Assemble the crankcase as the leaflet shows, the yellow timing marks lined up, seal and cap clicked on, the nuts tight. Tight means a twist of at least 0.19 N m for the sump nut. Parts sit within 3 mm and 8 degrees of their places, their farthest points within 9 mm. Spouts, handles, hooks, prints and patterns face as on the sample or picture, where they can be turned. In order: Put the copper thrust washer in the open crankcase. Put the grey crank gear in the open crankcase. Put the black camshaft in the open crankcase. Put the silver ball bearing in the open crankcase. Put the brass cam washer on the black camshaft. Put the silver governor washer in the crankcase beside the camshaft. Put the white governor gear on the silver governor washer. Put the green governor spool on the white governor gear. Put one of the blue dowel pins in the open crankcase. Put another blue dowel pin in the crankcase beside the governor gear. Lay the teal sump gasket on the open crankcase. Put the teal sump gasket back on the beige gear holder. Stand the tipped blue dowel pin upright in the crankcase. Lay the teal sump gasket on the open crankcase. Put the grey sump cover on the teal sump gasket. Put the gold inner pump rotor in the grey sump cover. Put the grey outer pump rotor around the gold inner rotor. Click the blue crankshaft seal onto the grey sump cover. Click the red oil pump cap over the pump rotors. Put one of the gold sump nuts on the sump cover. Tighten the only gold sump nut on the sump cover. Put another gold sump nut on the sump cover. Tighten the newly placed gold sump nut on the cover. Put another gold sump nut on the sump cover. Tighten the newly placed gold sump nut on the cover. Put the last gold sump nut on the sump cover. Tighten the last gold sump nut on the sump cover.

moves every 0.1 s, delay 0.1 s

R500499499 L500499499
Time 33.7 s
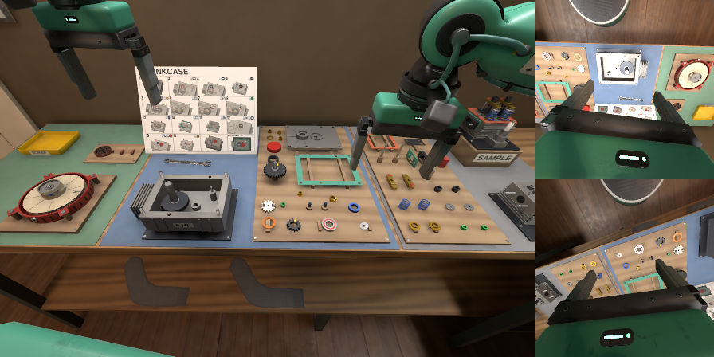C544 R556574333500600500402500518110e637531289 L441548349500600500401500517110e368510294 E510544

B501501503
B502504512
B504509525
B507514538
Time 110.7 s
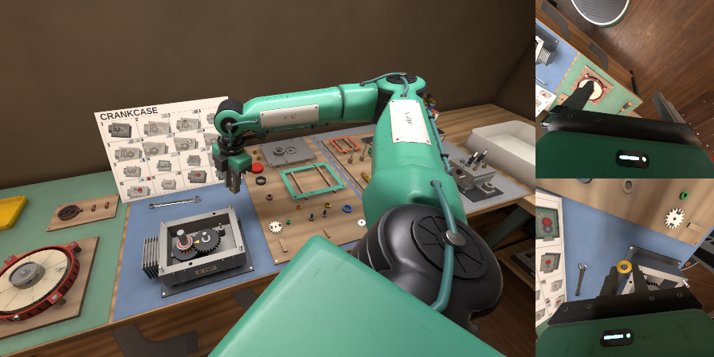C542 R474624371493599493575500434026e569558379 L372548244500600500434500425110e381510152 E451542

R478500447499484500500e463493509
R479504449500485500500
R482508455500487500500
R485508463499489500500
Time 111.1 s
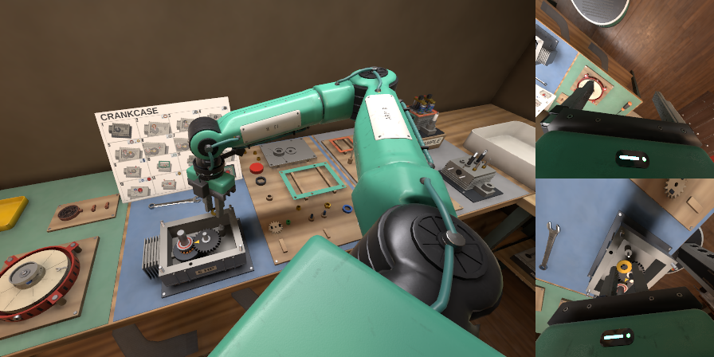C542 R465625350495600491588500452026e554556383 L372548244500600500434500425110e381510152 E451542

R491508476499492500500
R495505486
R499502494500499501500
hold
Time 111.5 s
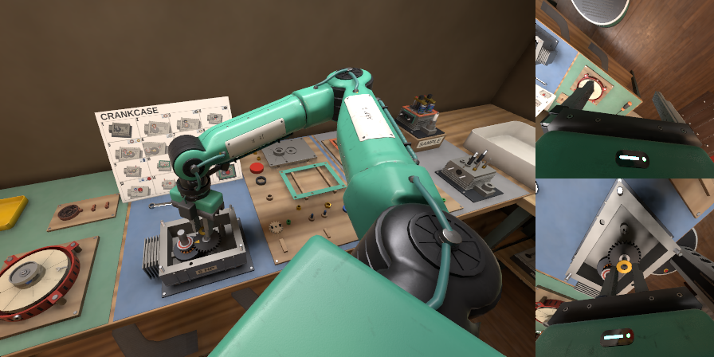C542 R461628341496599490592499460026e547558383 L372548244500600500434500425110e381510152 E451542

hold
hold
hold
hold
R501500500
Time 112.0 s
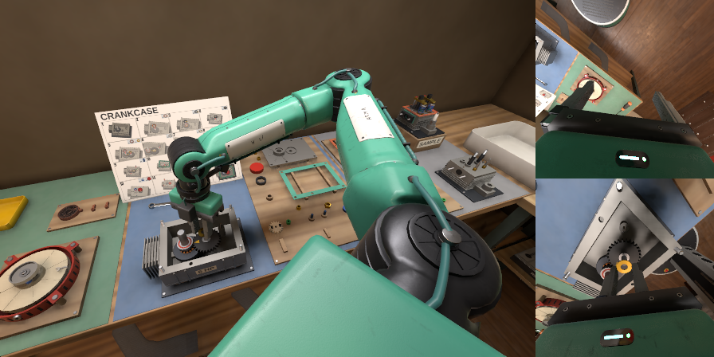C542 R461629341496599490592500460026e547558383 L372548244500600500434500425110e381510152 E451542

hold
R501500500
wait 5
R501502500
R501504500500499499500
R501505500
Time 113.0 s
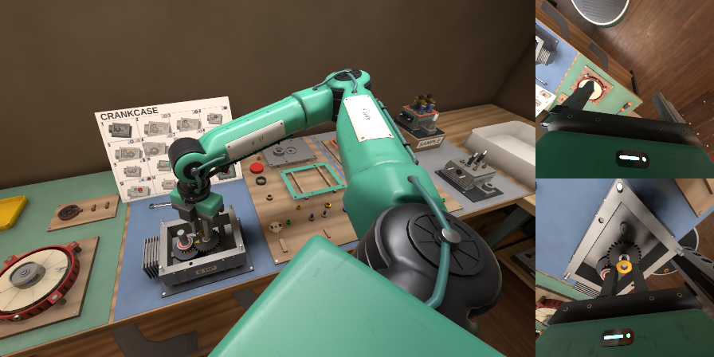C542 R461630341496599490592499461026e547558384 L372548244500600500434500425110e381510152 E451542

R501505500
hold
hold
hold
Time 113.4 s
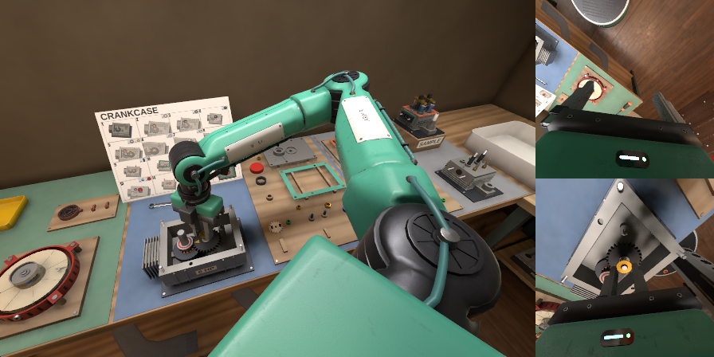C542 R462631341497599490592499461026e547559384 L372548244500600500434500425110e381510152 E451542

R500504499
R500508499
R501510500
R501509500e497502500
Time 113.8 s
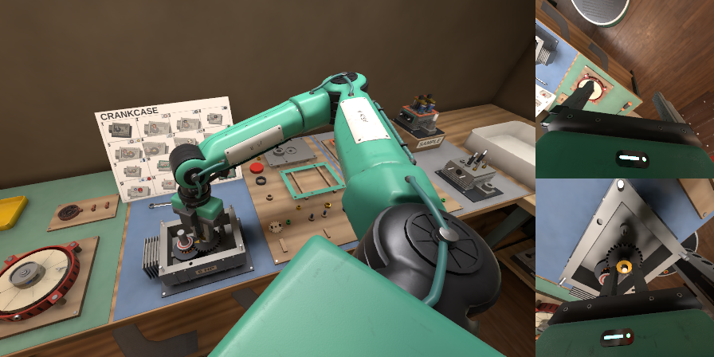C542 R461634341497599490592499461026e546560384 L372548244500600500434500425110e381510152 E451542

R501507500e497500500
R500504500
R501502499
R501501499
